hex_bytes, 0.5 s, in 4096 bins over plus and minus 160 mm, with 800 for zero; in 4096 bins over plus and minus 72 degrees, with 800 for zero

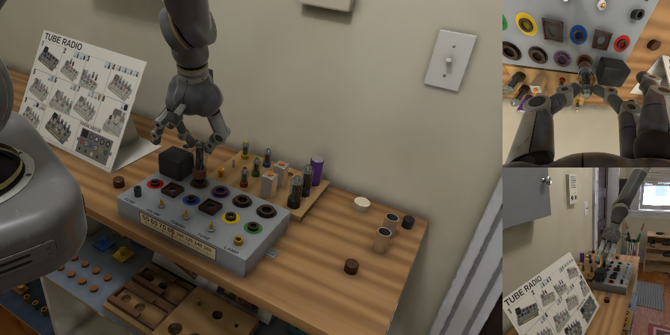R -83 446 822, 5 97 25, -92 -6 39, 20, tips 0 -22 175, 30 95 176, 0 21 178, -30 95 176. Base. Camera 610, 4 52 85, 100 -7 0

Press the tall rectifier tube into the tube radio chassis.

8207FB87A800800800F75800800800800800800800800800800800800800800800
